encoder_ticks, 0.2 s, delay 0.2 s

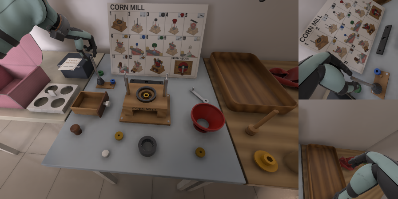R joints 149 62 -104 73 -139 133 -143, 600 -276 344, 0 0 -100, 54 -84 0, 81, tips 13 -10 103, 18 89 104, 3 90 105. L joints 88 63 -42 81 110 -90 28, 668 229 148, 0 0 -100, -83 56 0, 9, tips 13 -24 105, 13 -54 105, 5 -37 63. Torso joints 126. Base. Camera 235 1 404, 65 1 -76, 1 -100 0
3747,2757,861,2880,465,3565,419,81,13,-10,103,18,89,104,3,90,105,3052,2765,1569,2965,3300,1028,2364,9,13,-24,105,13,-54,105,5,-37,63,126,0,0,2048

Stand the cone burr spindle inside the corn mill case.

3747,2757,861,2880,465,3565,419,81,13,-10,103,18,89,104,3,90,105,3043,2764,1570,2967,3293,1037,2360,8,13,-27,105,13,-52,105,5,-37,63,126,0,0,2048
